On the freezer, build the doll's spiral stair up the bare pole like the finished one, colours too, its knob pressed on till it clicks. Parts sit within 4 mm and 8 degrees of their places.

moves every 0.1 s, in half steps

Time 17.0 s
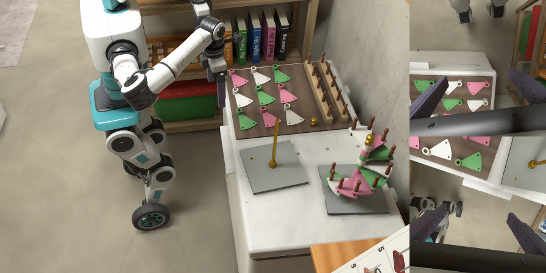C549 R497754516500600500525500403128e444701464 L484754594500600500475500597128e459704663

hold
B500500498
B500500494
B501500488
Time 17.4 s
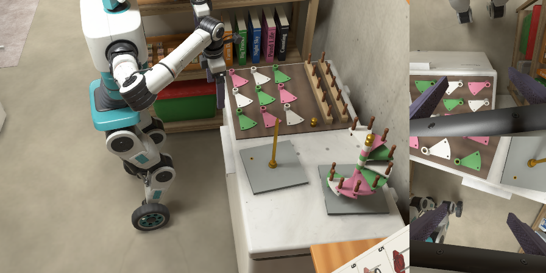C549 R496754515500600500524500403128e443701464 L484754593500600500476500597128e460704663

B501500482
B502500475
R499500498 B502500469
L499500498 B502500464
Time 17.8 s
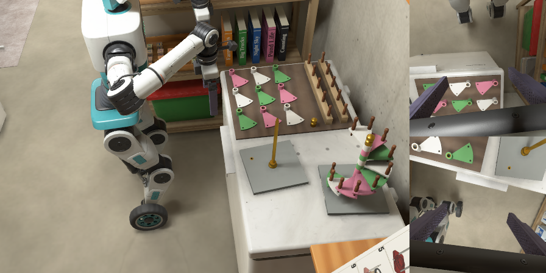C549 R491754507500600500516500401128e435701461 L485754586500600500484500599128e466704658

B503500459
B503500453
R500500500 B503500448
B503500443
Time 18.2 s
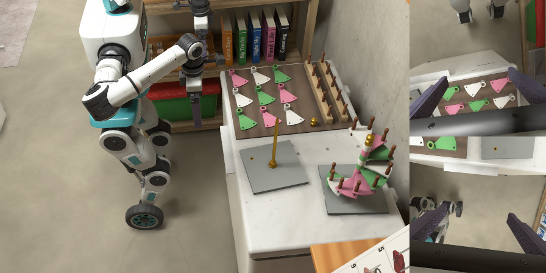C549 R479754493500600500501500400128e418701456 L485754572500600500499500600128e476704647

R498500499 B504500439
B505499435
B505499431
B504500427
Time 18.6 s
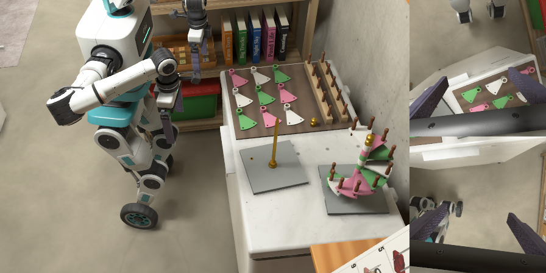C549 R460754477500600500481500402128e394702453 L482754553500600500519500598128e488704629

L499500498 B504500424
B505500422
B505500420
B505499418
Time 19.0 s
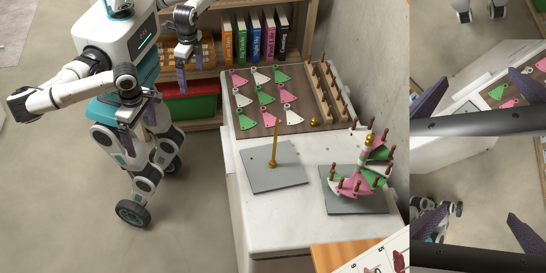C549 R434754464500600500458500409128e364702457 L474754533500600500542500591128e497704605

B505499417
B506500416
B506500416
B505500416
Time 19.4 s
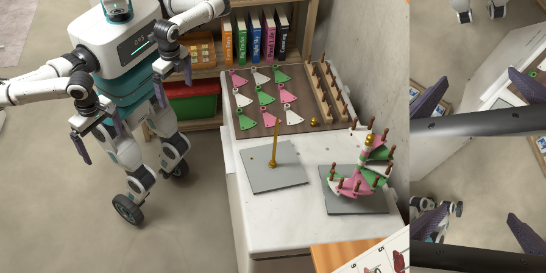C549 R404754458500600500436500423128e334702468 L460754514500600500564500577128e501704577

R498500501 B505499416
B505499417
B505500418
B505500420
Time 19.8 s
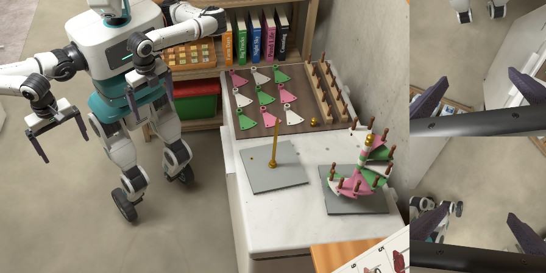C549 R373754459500600500419500442128e308702487 L441754499500600500581500558128e497704550

B505500423
B505500426
B505500428
B504499431
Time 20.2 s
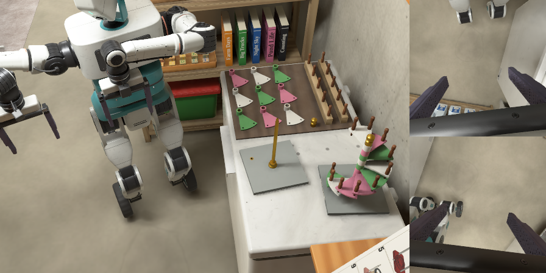C549 R347754467500600500408500461128e290702509 L422754490500600500592500539128e488704527

B504499436
R500500500 B504500440
B504500444
B503500449
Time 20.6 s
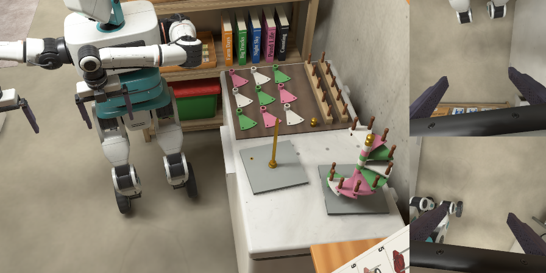C549 R327754477500600500402500478128e279702529 L406754486500600500598500522128e477704510

B503500455
R500500500 B502500460
L502500499 B502500465
R502500499 B502500471
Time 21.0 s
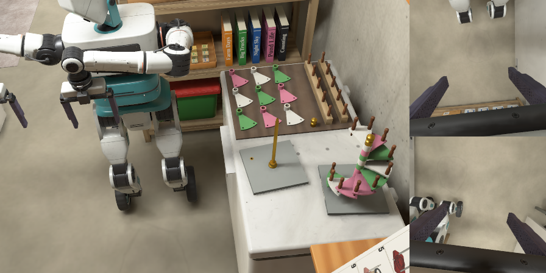C549 R316754485500600500400500490128e274702544 L395754486500600500600500510128e468704500

B502500477
L502500499 B501500483
R501500498 B501500489
B500500495
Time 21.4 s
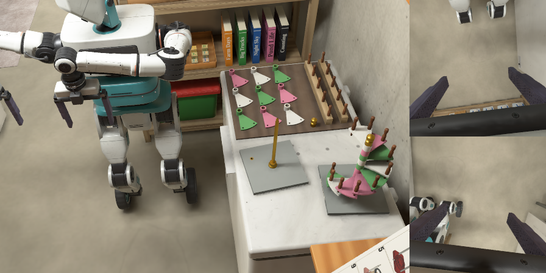C549 R312754489500600500400500495128e272701550 L391754486500600500600500505128e464704496

L502500499 B505500499
B516500500
B530500500
B542500500
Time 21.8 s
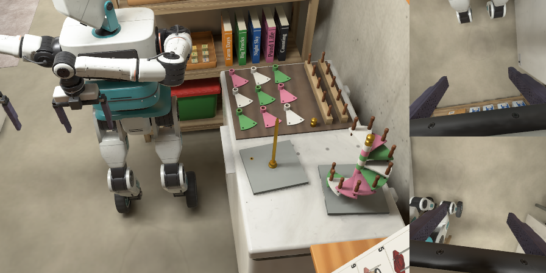C549 R313753480500600500400500495128e272701544 L392753477500600500600500505128e464704490

B552500500
B558500500
B561500500
B561500500
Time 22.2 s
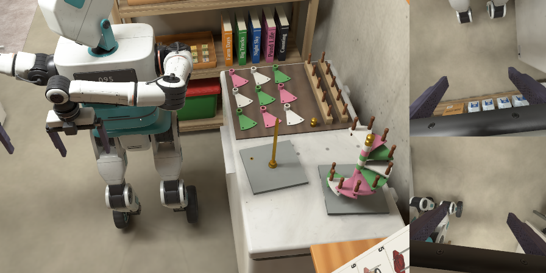C549 R314754454500600500400500495128e274701520 L393754451500600500600500505128e465704465

B558500500
B551500500
B542500500
B531500500
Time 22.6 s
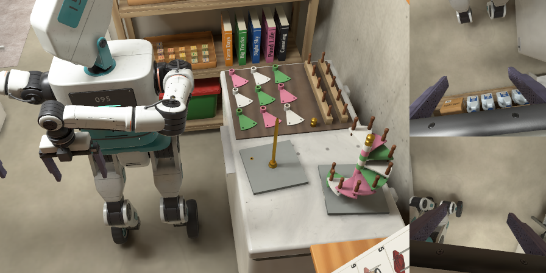C549 R315754433500600500400500495128e275701497 L394754430500600500600500505128e467704442

B517500500
B505500501
B500500506
B500500513
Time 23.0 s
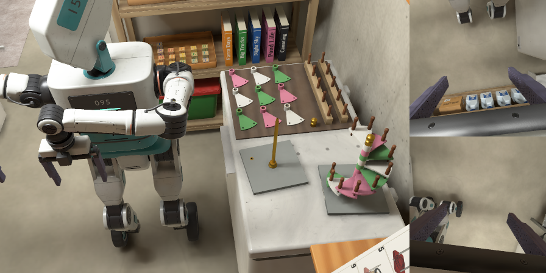C549 R316753430500600500400500494128e275701491 L395753428500600500600500506128e467704438

B502500522
B503500530
R502500499 B504500538
B505500545
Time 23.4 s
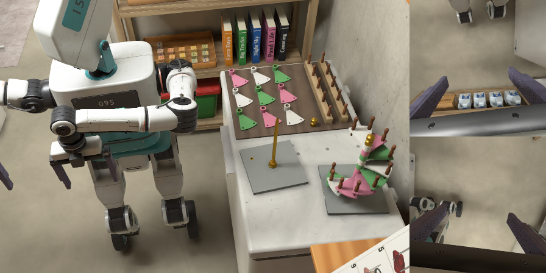C549 R326754420500600500401500484128e279701479 L405754425500600500599500516128e474704443

L502500499 B505500551
R501500498 B505500557
B506500563
B507500568
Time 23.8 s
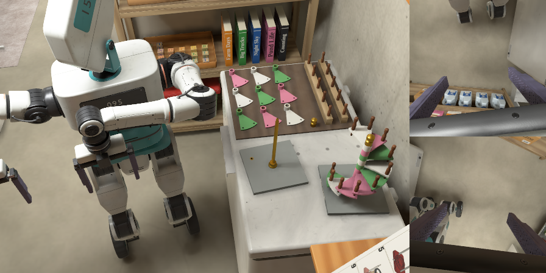C549 R346754404500600500406500466128e288700455 L422754424500600500594500534128e487704454

B507501573
B507501576
L502500501 B507501579
B507500581
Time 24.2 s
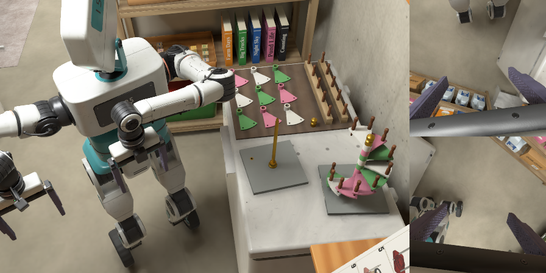C549 R375754390500600500416500445128e307700427 L445754428500600500584500555128e501704471

B507500582
B507501582
B507501581
R502500501 B507501580
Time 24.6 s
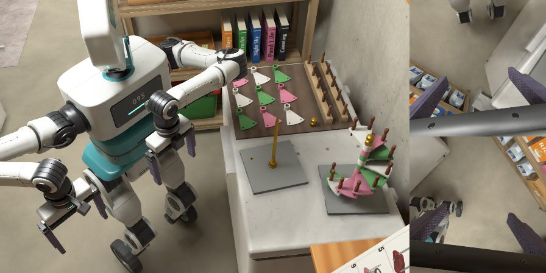C549 R409754384500600500433500426128e333700402 L467754438500600500567500574128e510704493

B507500578
B507500576
B507500572
B506501567
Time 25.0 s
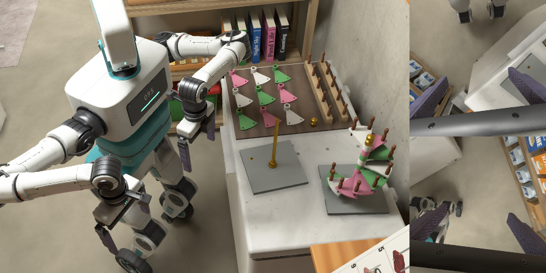C549 R440754385500600500451500413128e363700386 L485754451500600500549500587128e514704515

B506501562
R498498501 B505500557
B504500551
R498500499 L498500499 B504500544
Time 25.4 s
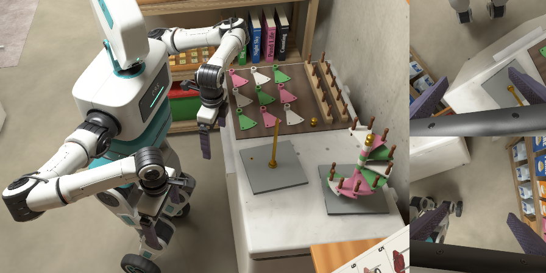C549 R462754391500600500467500406128e388700378 L495754463500600500533500594128e514704532

B504500536
B503500529
L499500498 B502500521
B501500513
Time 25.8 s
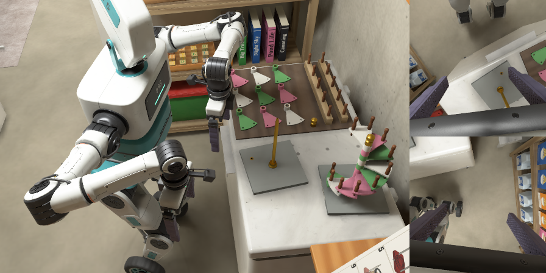C549 R473753395500600500474500403128e401701376 L500754469500600500526500597128e512704541

R498500499
hold
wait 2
L500500500
hold
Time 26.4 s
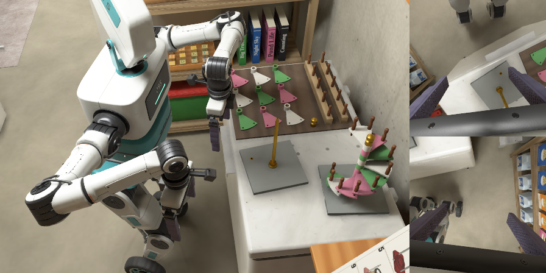C549 R473754395500600500475500403128e402701376 L500754469500600500525500597128e512704541

hold
L503504512501492502500e500490515
L510508526501482504494e501482533
L516516549500468506500e511492559
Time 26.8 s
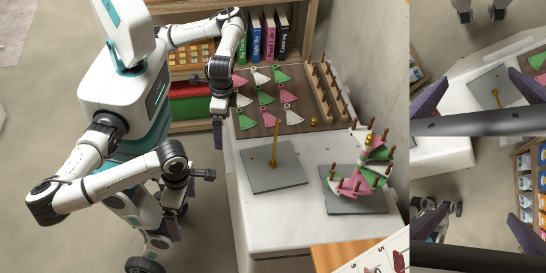C549 R473754395500600500475500403128e402701376 L501755473498600500516500599126e512702545

L522522571500454508488
L528526583501444512500
L531528587499440513495
L532530589498438513500
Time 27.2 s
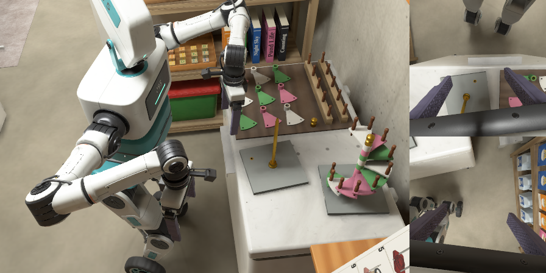C549 R473754395500600500475500403128e402701375 L508761491491600497473500596111e516705564

L532528589495438512494
L532528589495440512500
L533528586495440512495
L533528586495440510500e463526611
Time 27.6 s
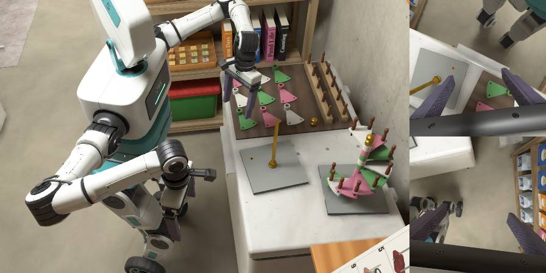C549 R473754395500600500475500403128e402701375 L515767510485598486433500574100e513712590

L533528586492440509494e452524608
L535528586491440507500
L538528587491438507495
L539528586491438505500
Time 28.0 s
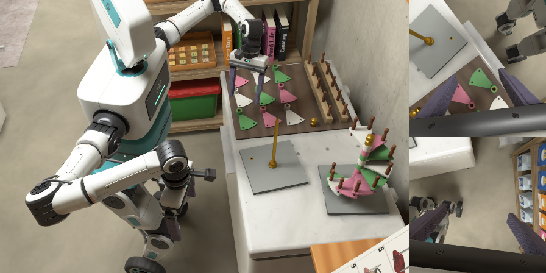C549 R473754395500600500475500403128e402701376 L523773529490596473406500535089e501719613

L539528586488440503495
L539528586488440501500
L540528588490440501494
L540528588489440499500
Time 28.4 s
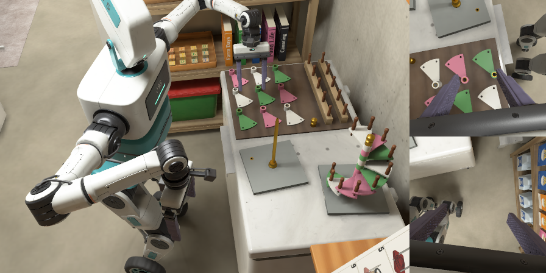C549 R473753395500600500475500403128e402701376 L532780549504593463401500490078e483726629

L542528590489438497495
L542528590491438496500
L543528592490440495494
L543526592491440492500
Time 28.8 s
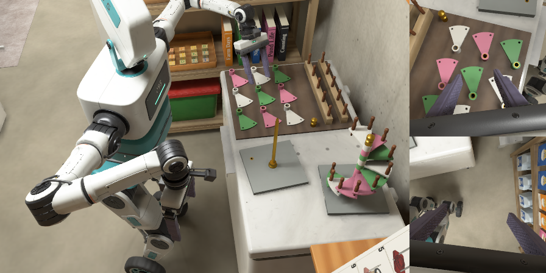C549 R473754395500600500475500403128e402701376 L541786569525589461416500446067e465731637

L544526594491438492495
L544528596491438492500e443510510
Re500502500 L543528598493438490494e452512508
L541526599495438489500e461508503
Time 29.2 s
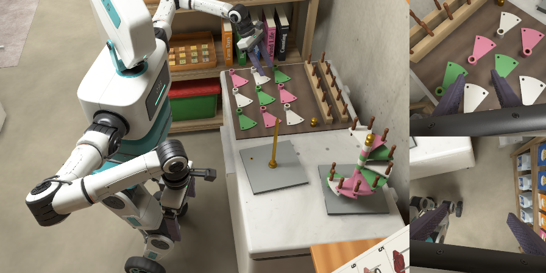C549 R473753395500600500475500403128e402701376 L551792590546584473450500414056e453733640

L540524597497440488496e473504501
L539526593497442488500
L535524584499448490500
L523516564500462492500
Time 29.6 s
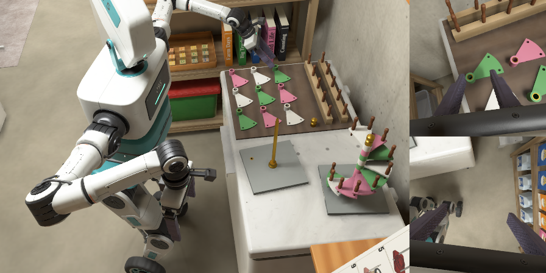C549 R473754395500600500475500403128e402701375 L559797609560580493488500401052e449733641

L514510540500476494500
L507504519499488498500
L503502503500496500497
L500500500500498500497
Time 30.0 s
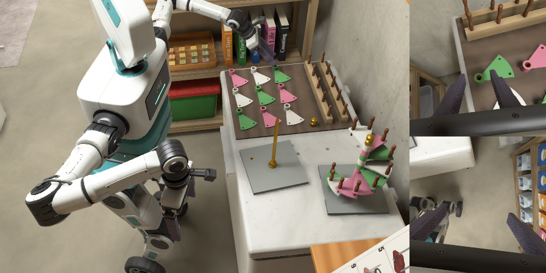C549 R473754395500600500475500403128e402701375 L560798612562579497496500400052e449733641

L498500501500500500497
L498500501500500500497
L500500500
hold
hold
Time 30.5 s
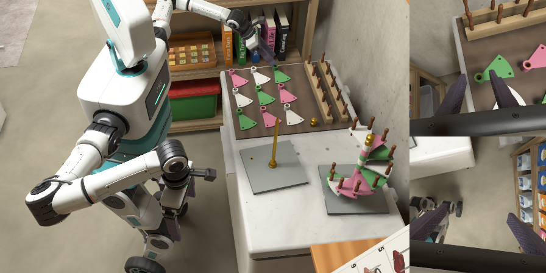C549 R473754395500600500475500403128e402701375 L560798612562579497496500400049e449733641

L508508498500502500495
L514520498502502499488
L514534498
L512540499500500500500
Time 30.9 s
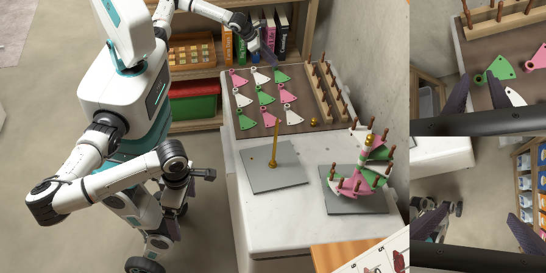C549 R473754395500600500475500403128e402701375 L562802612562579497495500400037e452733640

L508536500
L504530499
L500516500
L500504500500500500477
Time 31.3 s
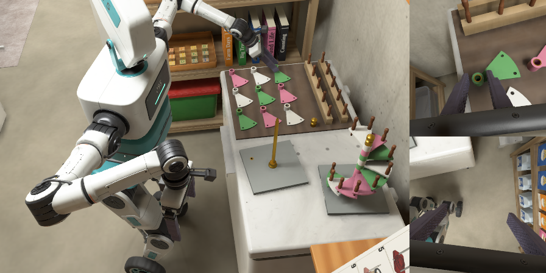C549 R473754395500600500475500403128e402701375 L563808612562579497495500400037e455732640

hold
hold
L499500498
hold
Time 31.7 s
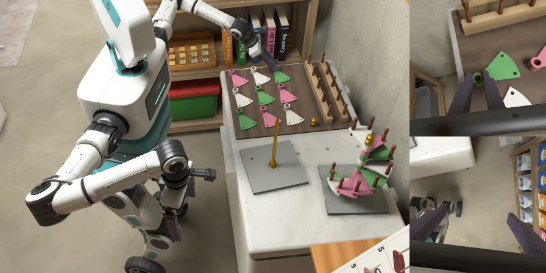C549 R473754395500600500475500403128e402701375 L563808612562579497495500400023e455732640

hold
L500498500
L500484500
L499464498
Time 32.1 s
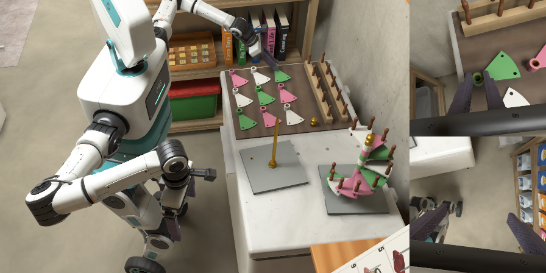C549 R473754395500600500475500403128e402701375 L563806612562579497495500400023e454732640

L500440485500506500500
L498424465500516500500
L496422428501530502500
L493428396500544500500e517504495
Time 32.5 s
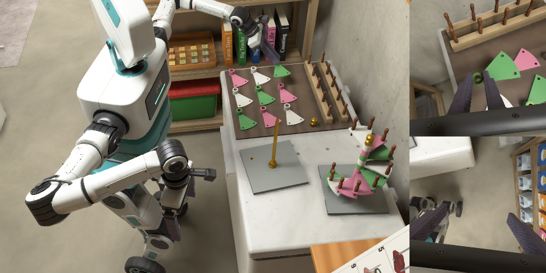C549 R473753395500600500475500403128e402701375 L562790600560579487479500402023e453732640

L492436377500554500500e530504496
L489442374498556501500
L489444374498558501500
L487444375498558501500
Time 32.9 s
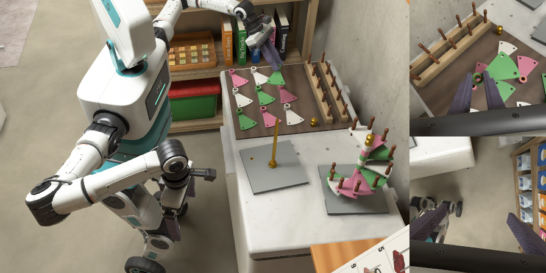C549 R473753395500600500475500403128e402701376 L560777573549579463440500420023e462731638

L485442377500556500500
L484442378500556500500
L482440378498554501500e577470463
L482440380498552501500
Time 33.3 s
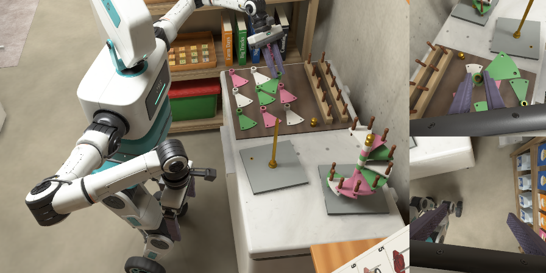C549 R473753395500600500475500403128e402701375 L556764546530579447413500451023e478727632

L483440382499552498500
L480444381499552498500
L480446381498550501500
L480448381498548501500e578466415
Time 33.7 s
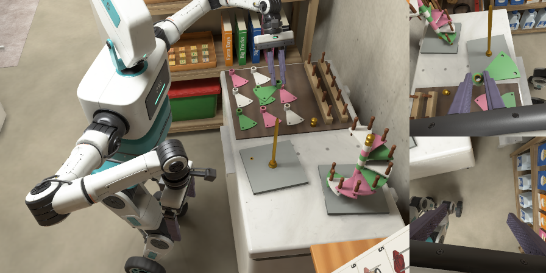C549 R473754395500600500475500403128e402701375 L551752520507579439401499488023e497720618

L480452381498548501500
L482456378499548498500
L481462376499548498500
L480466381500548500500
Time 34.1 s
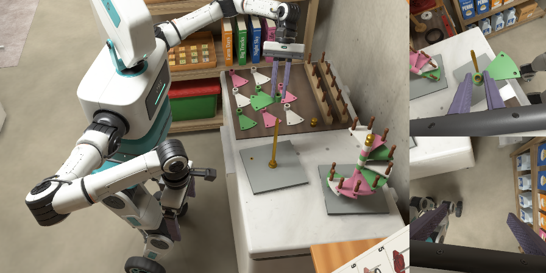C549 R473754395500600500475500403128e402701375 L547743494484579441403499525023e512714593

L482476395498542501500
L487486412498534499500
L493498446499520498500
L497506476499508498500
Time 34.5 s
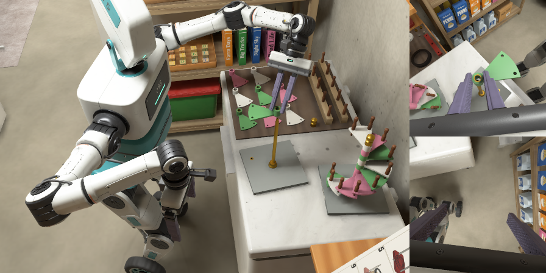C549 R473754395500600500475500403128e402701375 L544740478472579446411500546023e517711570

L500506494
hold
L500500500
hold
L500502500
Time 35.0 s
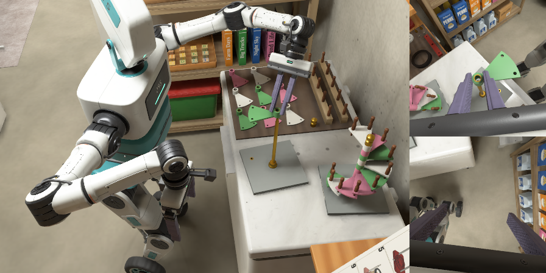C549 R473754395500600500475500403128e402701375 L544741477472579445411500546023e518712569

L503506497
L505514494
L503522497
L500530500e504508505
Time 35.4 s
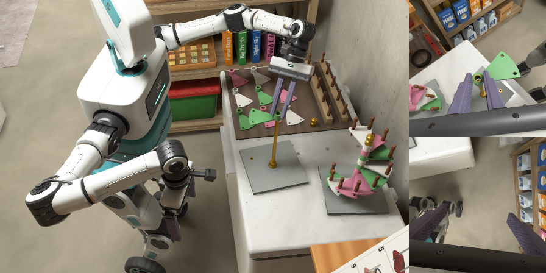C549 R473754395500600500475500403128e402701375 L545745477472579445411500546023e518713569

L500536500e502508508
L500542500
L500560500
L500582500
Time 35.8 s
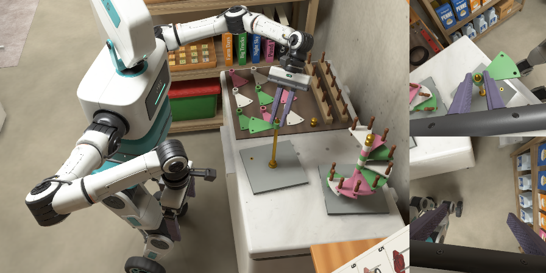C549 R473753395500600500475500403128e402701375 L545756477472579445411500546023e518717571

L500596500
L500600500
L500600500
L500602500
